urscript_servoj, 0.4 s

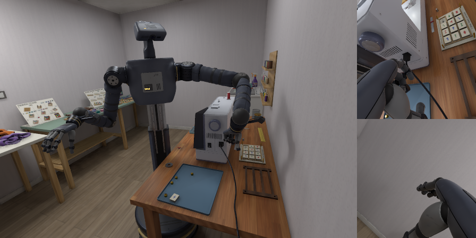R joints -20 18 28 132 23 -50 4, 449 -410 322, 52 -11 -85, 83 -17 53, 96, tips 15 -12 123, 21 106 124, 4 106 125, -13 107 122, -28 104 102. L joints 70 57 -94 85 -86 100 22, 419 392 212, 5 -1 -100, 99 -10 5, 32, tips 16 -14 108, 16 -79 109, 7 -44 74, -10 -40 66, -21 -39 60. Torso joints 838. Base. Camera 1184 30 644, -95 10 -30, 13 99 -7
servoj([-0.3404, 0.3065, 0.4885, 2.3050, 0.4092, -0.8731, 0.0654]) # right
rq_move(0) # right
set_thumb([0.015, -0.012, 0.123]) # right
set_index([0.021, 0.106, 0.124]) # right
set_middle([0.004, 0.106, 0.125]) # right
set_ring([-0.013, 0.107, 0.122]) # right
set_little([-0.028, 0.104, 0.102]) # right
servoj([1.2172, 1.0013, -1.6368, 1.4767, -1.4991, 1.7453, 0.3855]) # left
rq_move(169) # left
set_thumb([0.016, -0.014, 0.108]) # left
set_index([0.016, -0.079, 0.109]) # left
set_middle([0.007, -0.044, 0.074]) # left
set_ring([-0.010, -0.040, 0.066]) # left
set_little([-0.021, -0.039, 0.060]) # left
set_torso([0.838])
set_base([0.000, 0.000, 0.0000])

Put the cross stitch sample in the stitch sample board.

servoj([-0.3413, 0.3060, 0.4879, 2.3025, 0.4100, -0.8700, 0.0644]) # right
servoj([1.1267, 0.7677, -1.6059, 1.3251, -1.3710, 1.5981, 0.7382]) # left
rq_move(168) # left
set_thumb([0.016, -0.014, 0.109]) # left
set_index([0.016, -0.080, 0.109]) # left
set_little([-0.021, -0.039, 0.059]) # left
set_base([0.000, 0.000, -0.0001])
